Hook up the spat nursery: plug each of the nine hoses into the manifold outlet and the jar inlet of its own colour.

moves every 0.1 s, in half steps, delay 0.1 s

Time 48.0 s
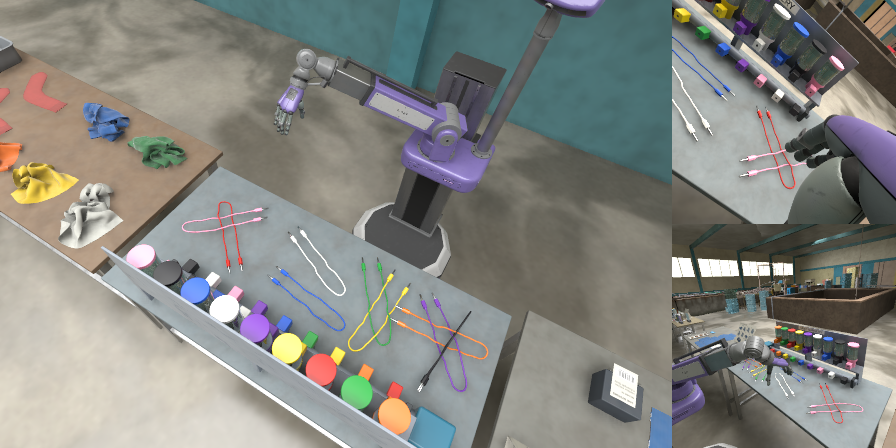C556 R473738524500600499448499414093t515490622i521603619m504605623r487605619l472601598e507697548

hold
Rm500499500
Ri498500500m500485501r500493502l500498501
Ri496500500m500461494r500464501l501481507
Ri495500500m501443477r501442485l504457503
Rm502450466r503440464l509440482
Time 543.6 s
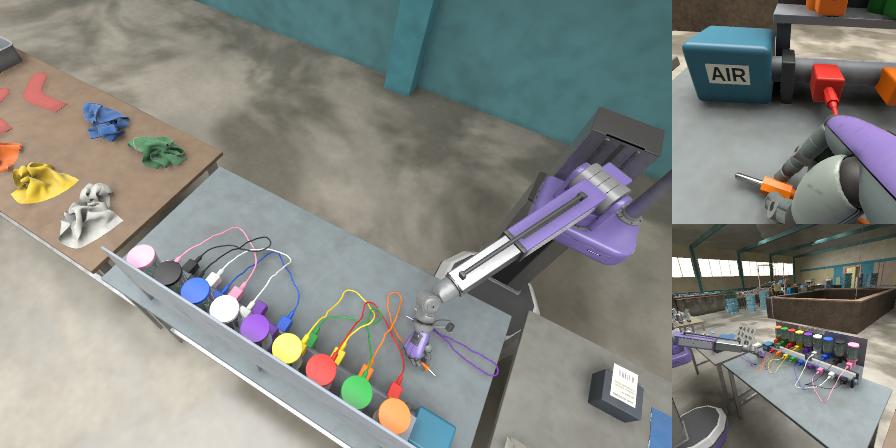C556 R595824330542583464427507432000t516539621i518563622m506535583r492531575l483531567e613775381

Rt501506498i499492498m500498496r500499496l501499496
R500496502t502513495i501485496m500499496r500499496l501499496
R500488502t504522490i504477493m500499496r500499496l501500497
R500472500500502500500t504521490i504479493m500499496r500499496l501500497
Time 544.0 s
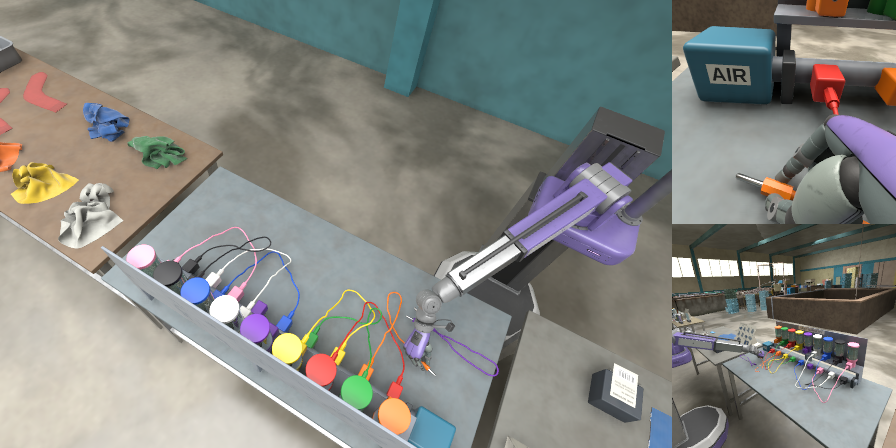C556 R596824330542583464427507432000t515538621i516563622m506533579r492530571l483530562e613774381

R500454500500508502500t503513495i501486496m500499496r500499496
R496438500500520502500m501499496r500500496l500501498
R492424497500534504500m501500496r500500496
R487414493500550504500l500501499
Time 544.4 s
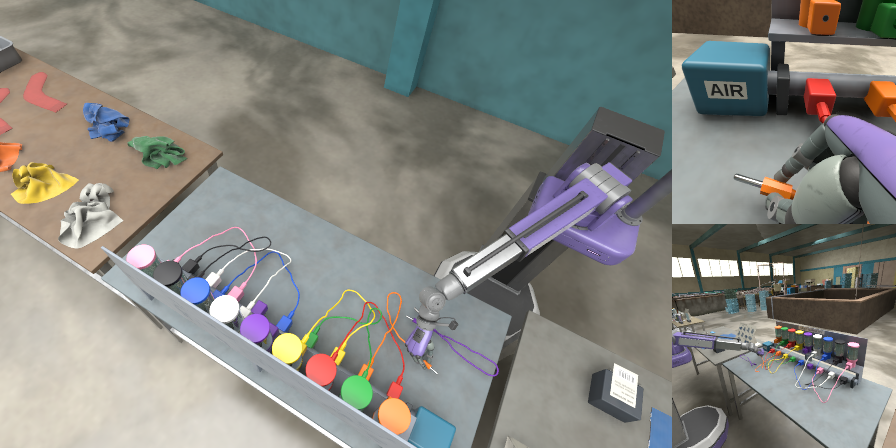C556 R595816329539583462423507436000t515538621i517563622m507532574r492529567l484530558e616768381

R481404488502562504500t503515494i502484496m500500497r499500497
R475398486503570506500t503519492i503480494m500501498
R471394482503572506500t504522489i504476492
R470404479503572506500t504525487i505473490
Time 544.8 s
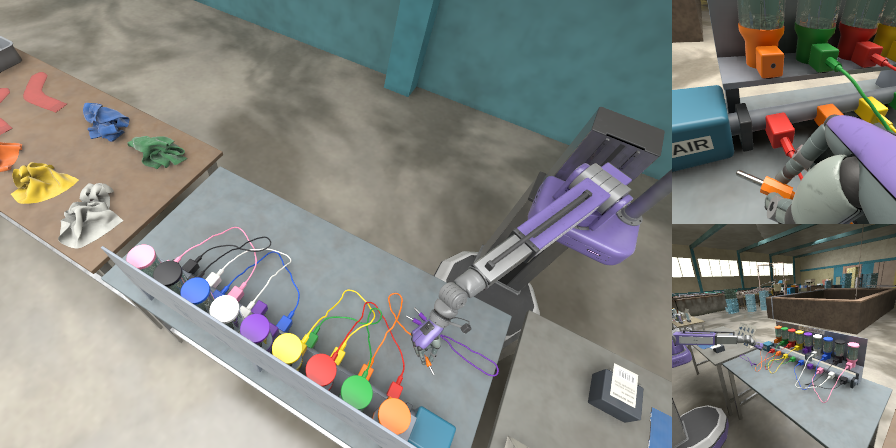C556 R590798327520585451405506471000t516538621i516562622m507532571r492529564l483531556e627752377

R466422477503572506500t504528485i504470488
R460446473503572506500t505531482i504467485
R454472470503570506500
R451496466504562504500
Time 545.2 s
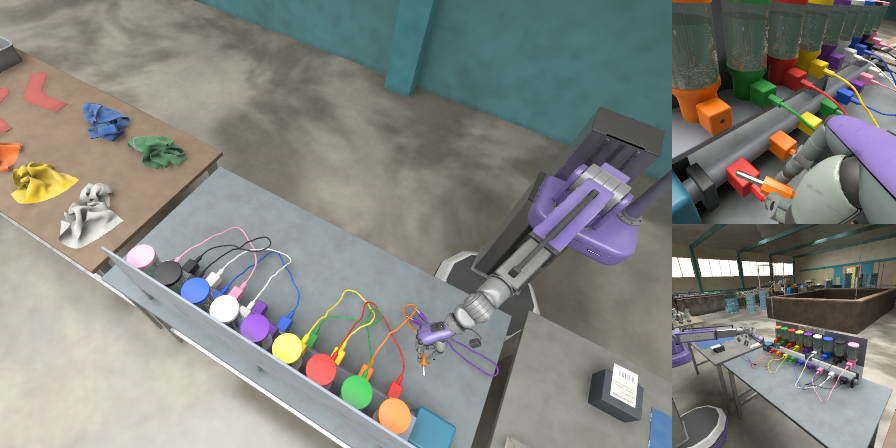C556 R583783323493586450402503518000t516539621i516562622m507533570r492529564l483531556e633739362

R449512460504548504500
R453524456504532502500
R463528457t505527485i505470487m500500499
R475526466502506500500t504519491i503478493m500499499r500500498l501500500
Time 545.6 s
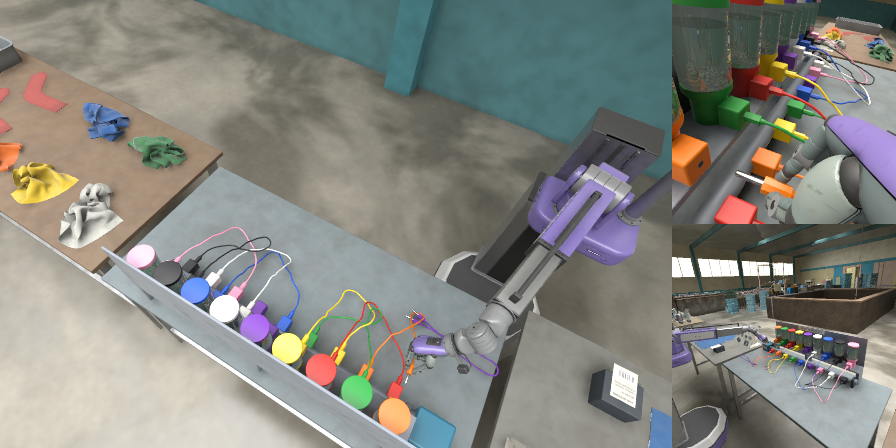C556 R573784315475587457413500550000t516539621i517562622m507533570r492529564l483531556e628740343

R484518477t503512495i502486496
R491508487i502486496
Rt502512495
Rr500500499
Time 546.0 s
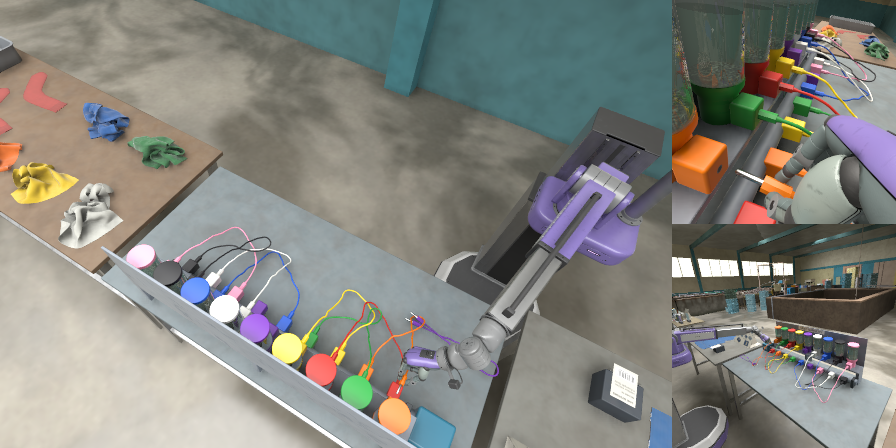C556 R568789310474587459415500552000t516538621i516563622m507532569r492529563l483531556e624744337

R502498502
hold
hold
R500496498502500498500
R499496494504500496500
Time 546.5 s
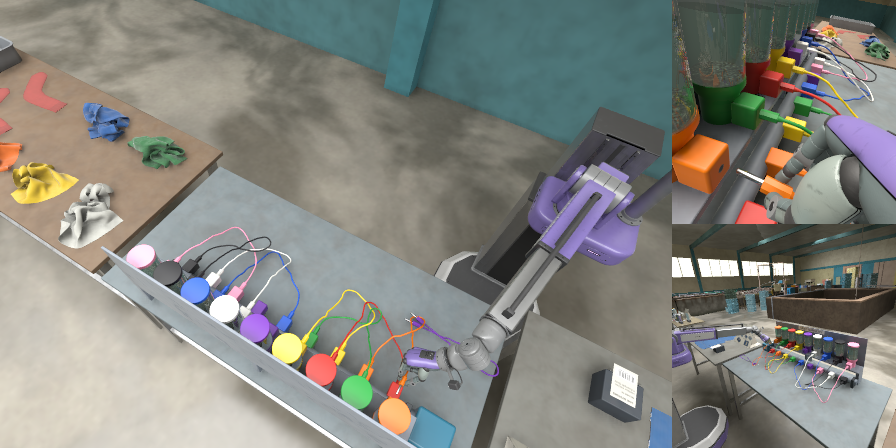C556 R568789309474587459415500552000t516538621i516563622m507532569r492529563l483531556e624744336

R497496492506500495500
R497498492506500497500
R497498492506500497500
R497498492
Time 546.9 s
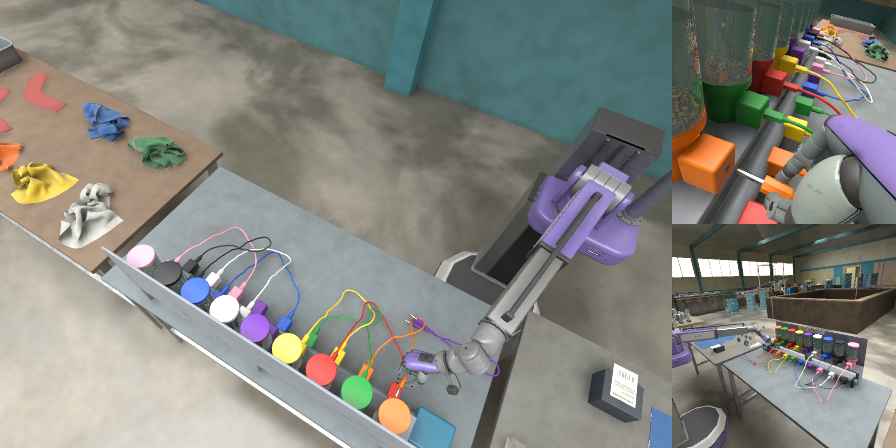C556 R568789308477590462415500552000t516538621i516563622m507532569r492529563l483531556e622743333

R495496492502500498500
R495498492
R495498492
R497498494
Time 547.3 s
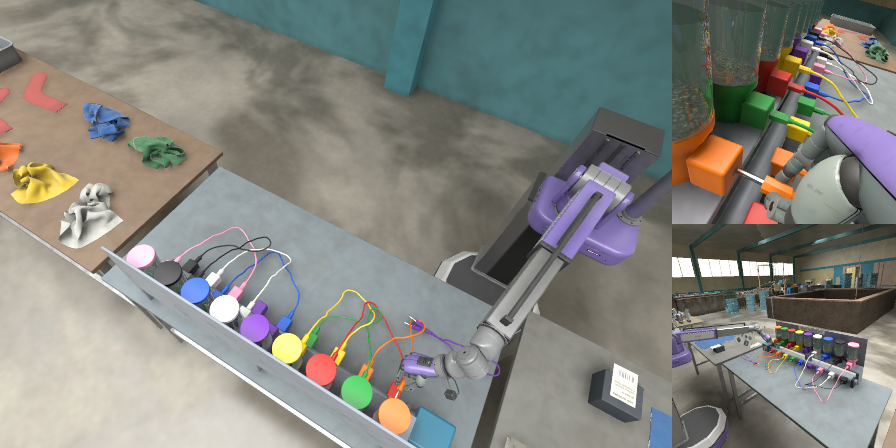C556 R567789306478591464415500552000t516538621i516563622m507532569r492529563l483531556e621743330

R498498498496500502500
R498498500494498503500
R498498502492496505500
R496498502492496505500
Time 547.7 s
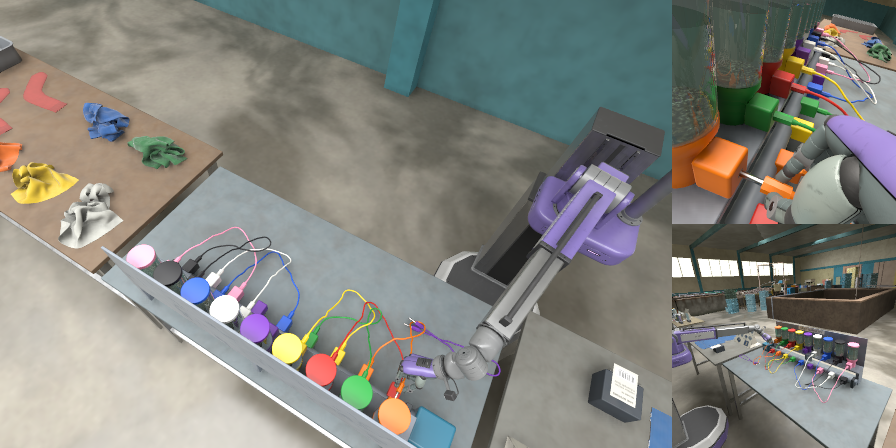C556 R566789305477589461414500552000t516538621i516563622m507532569r492529563l483531556e620743330

R498498502490498505500
R498498500492498505500
R500496500494498503500
R500496502
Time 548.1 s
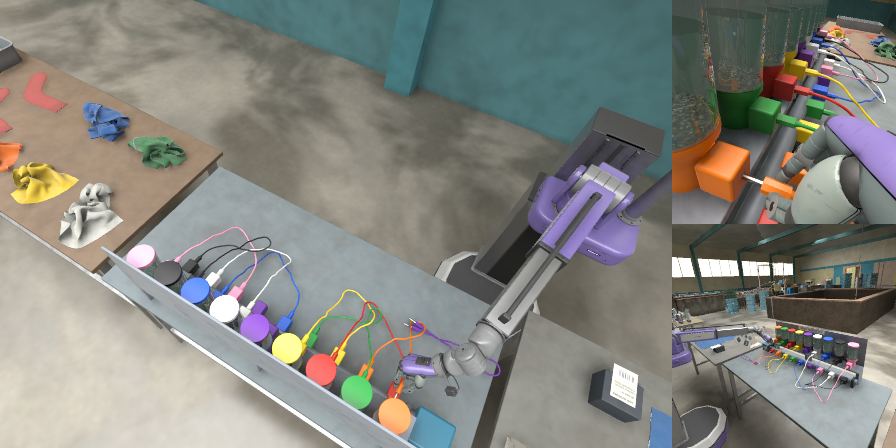C556 R565789304475586456413500550000t516538621i516563622m507532569r492529563l483531556e621745333

hold
Rt502512496i502485496
hold
hold
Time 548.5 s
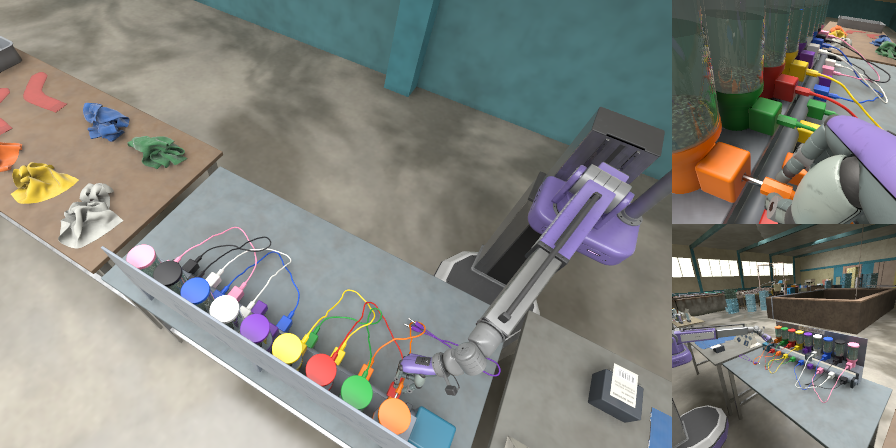C556 R565789304475586455413500550000t516538621i516562622m507532569r492529563l483531556e621745334

hold
R500496502
hold
R500496504
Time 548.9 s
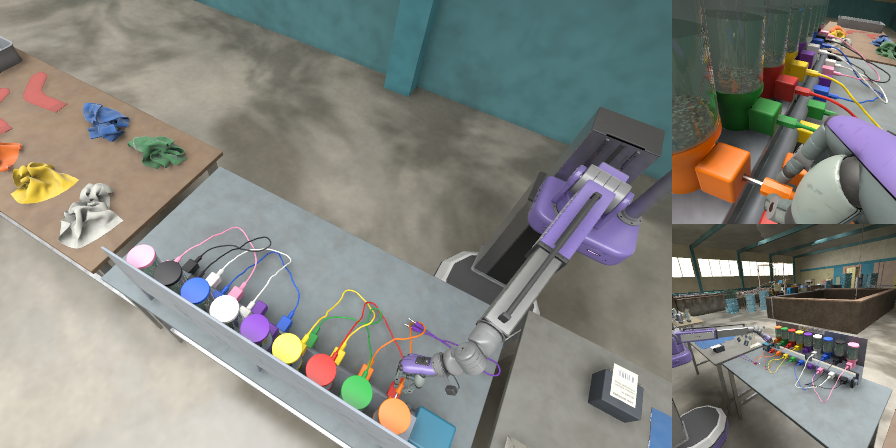C556 R565789304475586455413500550000t516537622i516562622m507532569r492529563l483531556e621745334

hold
hold
hold
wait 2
R498498498500502500500t503516493i503484495
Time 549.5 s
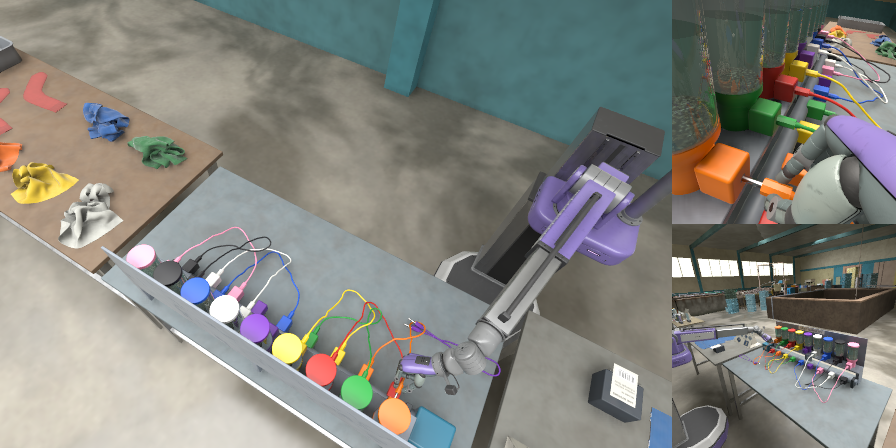C556 R565789304475586455413500550000t516537622i516562622m507532569r492529563l483531556e621745334

R497498494500506500500i503483495
R497496490500510500500t503517493i502482495
R497496488500512502500t504519492i503480494l500500501
R497496486500514502500t506522489i504475491
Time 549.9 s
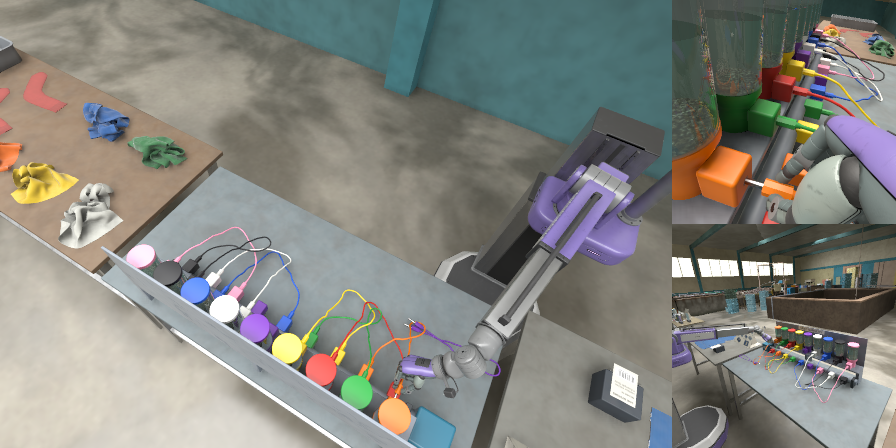C556 R564789303473586457416500554000t514538621i516562622m507532569r492529563l483531556e621745332

R497498484500514500500t507527487i505471489
R497498484498512500500t509530484i505467485l501500501
R499498484498510500500t511533481i506463482
R499500490500502500500t512536477i509460479
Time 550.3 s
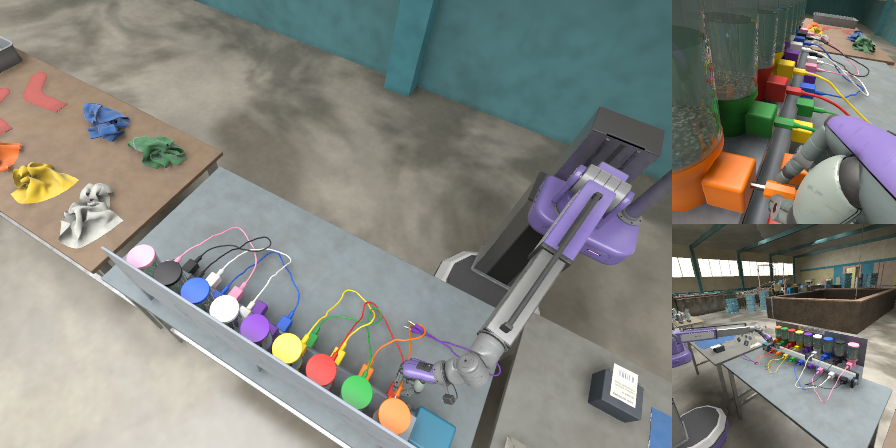C556 R564789301469586459421500561000t512539621i516561622m507532569r492529563l483531556e621745326

R498498496500494500500i509461480
R498498502500486500500
R499498508500484500500
R501500506500488500500
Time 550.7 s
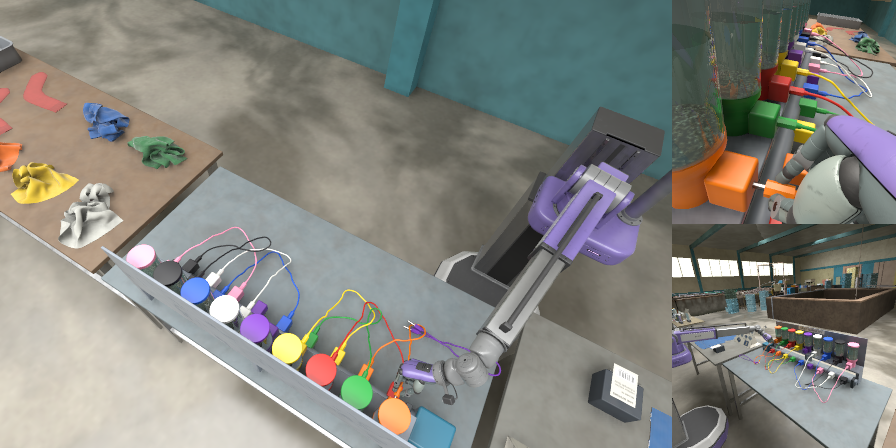C556 R564789301470586458418500558000t513539621i516561622m507532569r492529564l483531556e620745327

R502498504
Rt509530483i506468486l501500500
Rt508523489i504476491m500500499r500500498l501500499
Rt508516493i503483495
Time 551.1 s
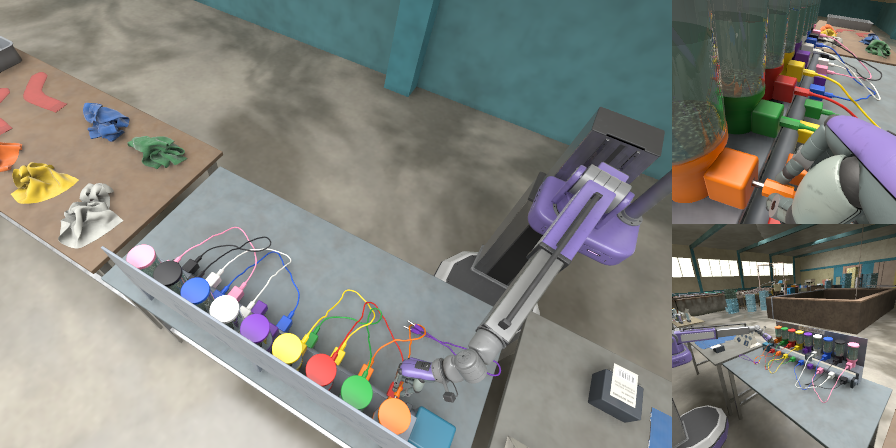C556 R564789302472586457416500555000t515538621i516561622m507532569r492529563l483531556e620745329

R502498502498498502500t506512495i500486496
Rt505511496i499488497m500500501r499500500l500500501
R500498502498500502500t503507497i499493498
R500496504500502500500t502505498i500495499
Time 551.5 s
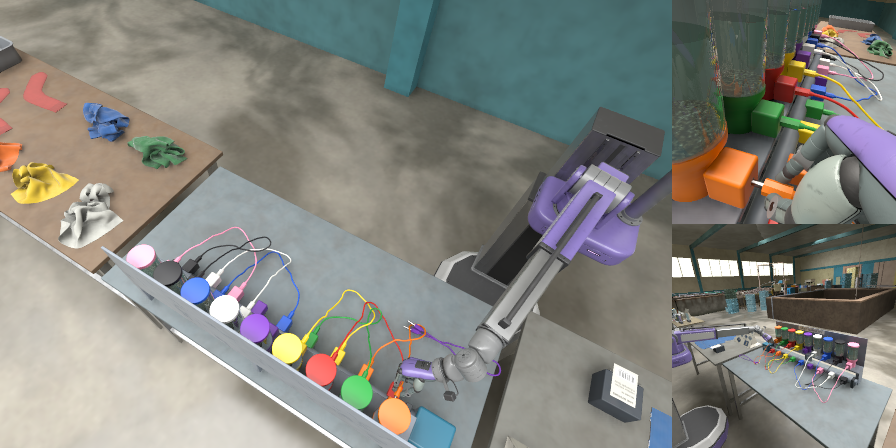C556 R564789302472585456416500554000t516537622i516562622m507532569r492528563l483531555e621745330

R503498508500500500500i500496499m500501501l501500502
R505498512500498500500i500497499m499501502r500501500l501500503
R506500519498496500500t501504499i500499500m499501504r500501502l501500505
R506500525498494502500t499504499m500500505r500501503l501500505
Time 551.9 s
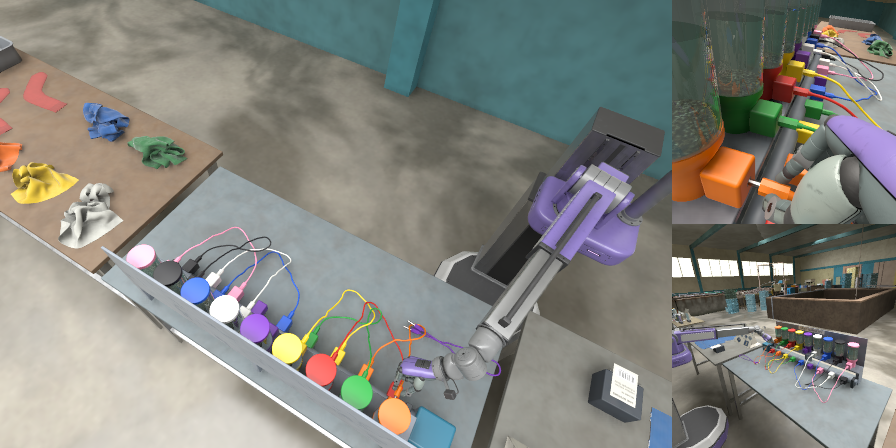C556 R564789303472585456416500554000t518536622i516562622m507533571r492529564l483531557e621745331

R508500525496494502500i500499500m500500505r500500503l501500505
R506502523496494502500t498503499i500499500m500501504r499500503l501501504
R505502516496496502500i499500500m500501504l500501504
R501500510t499505499i500499500m500501503r499501502
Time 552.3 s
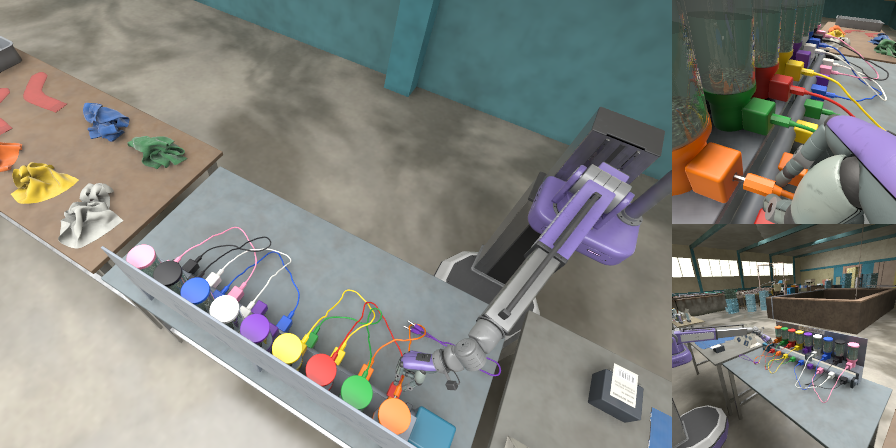C556 R566789307473584453413500550000t516537622i516562622m507533577r492529570l483531562e622746336

R500500504498498502500m500501503l500500503
Rr500500501l501500503
Ri500499500m500500502r500500501
Rm500500502l501501502
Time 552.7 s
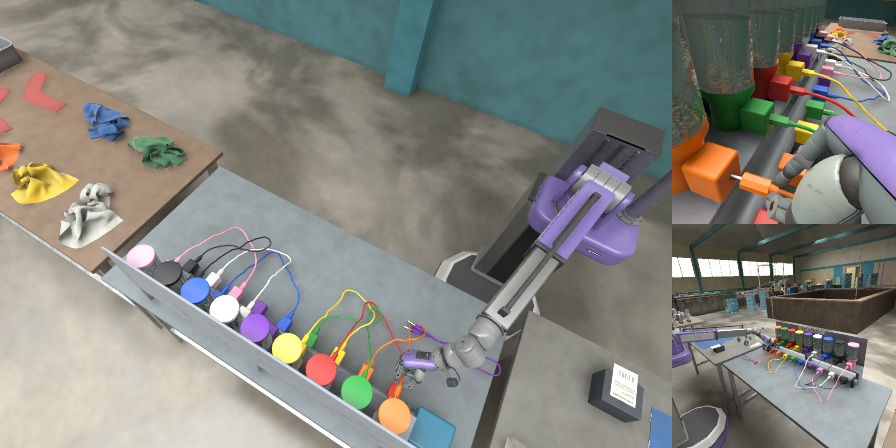C556 R566790307473583451413500549000t516538622i516561622m507534580r491530573l483531565e623747338

R500498502l500501502
hold
Rr500499500
Rt500504499m500501501r500499500
Rr500500499l501500501
Rm500500501r500500499
Ri500499500
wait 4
R500498500t500509498i501495499m500500501r500501500
R498500496502500498500t501518493i502485496m500500499r500500498l501500499
R497500492t503528486i504475490m500499496r500499496l501500497
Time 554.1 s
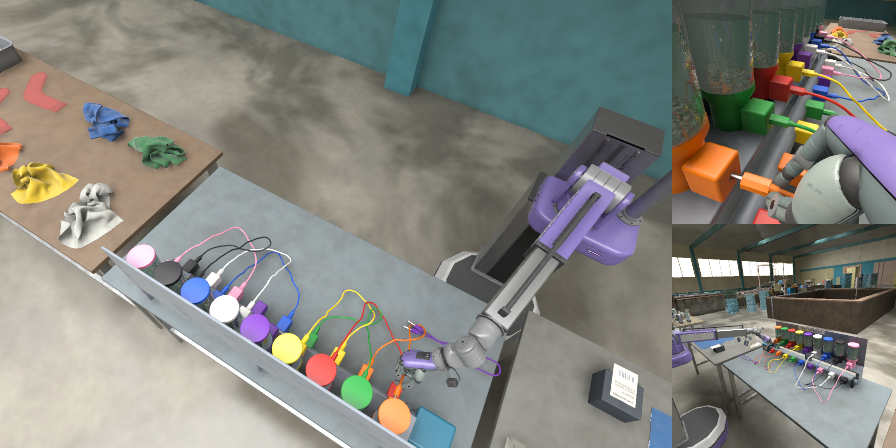C556 R566790307473583452413500549000t515540622i516559622m507535582r492530574l482531566e623747338

R497500488t504531484i505472488l501500496
R497500486m500499496r500499496l501500496
R498500482m500499496r500499496l501500496
R498502478m500499496r500499496l501500496
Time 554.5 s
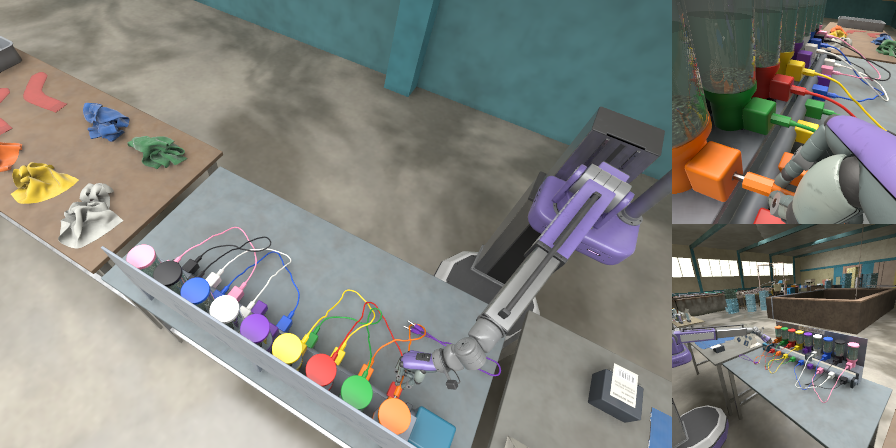C556 R566789306473584453413500550000t514541622i516558621m507535580r492529570l483531561e622747337

R496502476m500499496r500499496
R496504474
R496504474m500499496r500500497l500500499
R494504471
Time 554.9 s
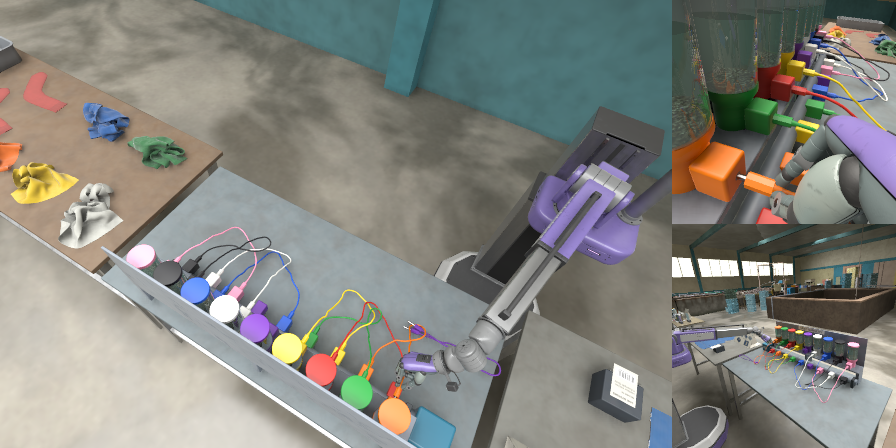C556 R566789305473584453414500550000t512542621i516559622m506535577r492528566l483531558e622747335

R490504473m500499496r500500497
R488504473
R490504477
R492502477t507529484m501499497r500501498
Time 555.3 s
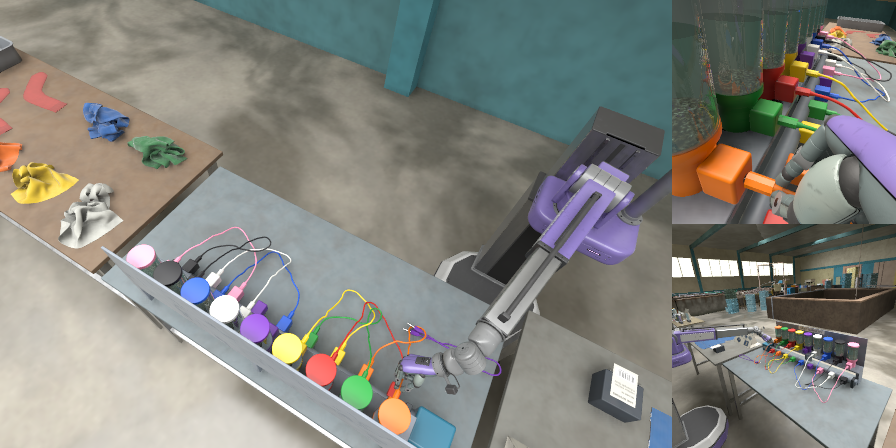C556 R565789304473584453413500550000t512542621i516559622m506534573r492528564l483531557e621746334

R494502477
hold
Rm500499498l501500500
hold
R496504480
hold
R498502498500500500500m500499499r499500499
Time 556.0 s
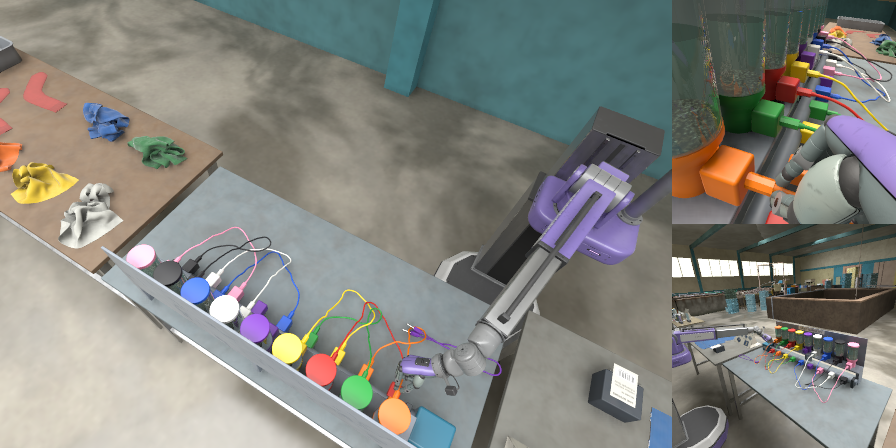C556 R565789303473584453414500550000t512542621i516559622m507533571r493529564l483531556e621746333

R499502494t506523488i504476491m500500502r499500502l500500502
R497502486500496500500t504506496i502491497m500499507r499500503l500501505
R499500490t502492500i499503500m499502513r499501508l500500508
R502498500t503488501i499505501m500502508l500501511
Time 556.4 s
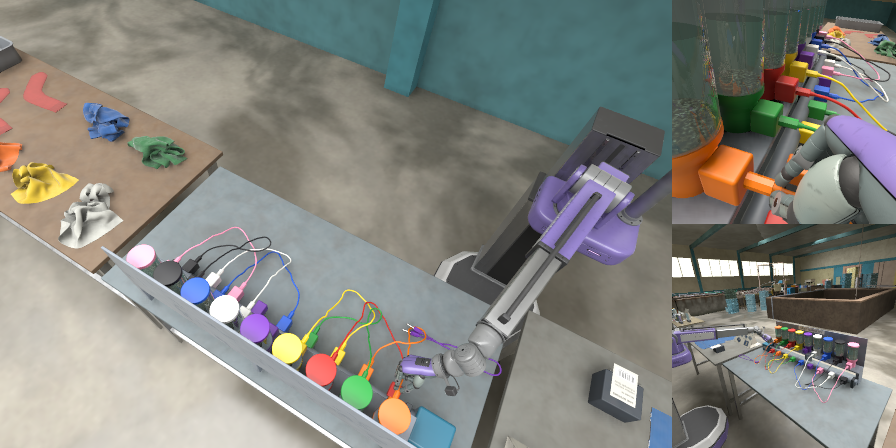C556 R565789303473584454414500551000t513542621i517559622m507533573r492529566l483531558e621746333

R505488512t502488501i499506501m500501505r500501504
R510476525498500500500t500494501i499505501m500501503r500501503
R521464536500508500500i500501500m500502506r500501503l500501504
R535458543502516498500t500501500i500499500r500501503
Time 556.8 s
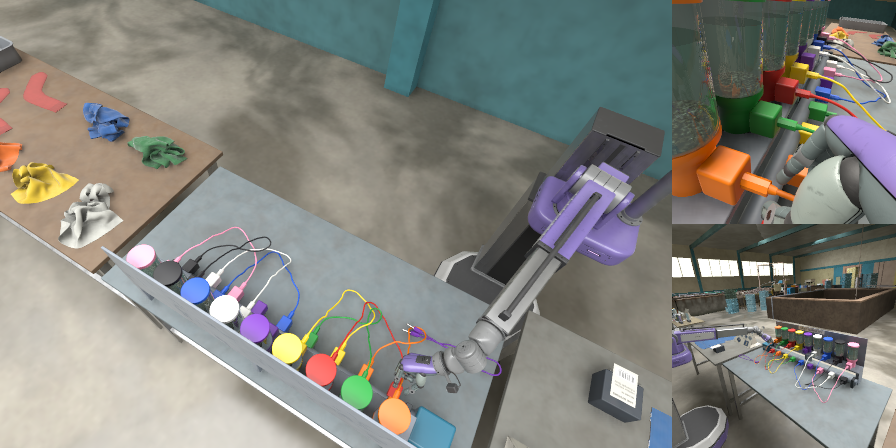C556 R566787305473584453413500549005t515530622i515565623m507534582r492530574l482532567e622744336

R554468549506530495500r500501502
R570482556509546491500
R583498559511560487500
R591510564511568485500
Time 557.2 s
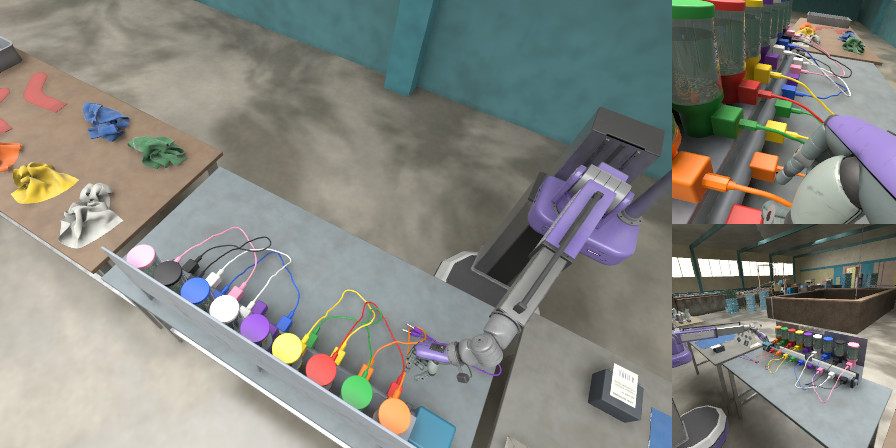C556 R575782315468586461424501565005t515531622i515565623m507536587r492532578l482532570e631738337

R593520564509570483500
R595528566508572481500
R591536566506570478500
R587544563504568480500
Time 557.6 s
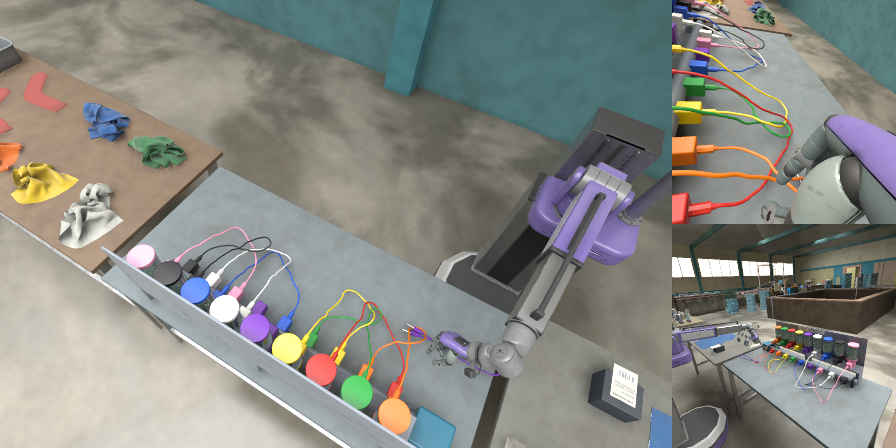C556 R593785328465592482461503592005t515531622i515565623m507536587r492532578l482532570e640738332

R581558559502564480500
R576572556499560482500
R564578549499550484500
R555578543497542486500
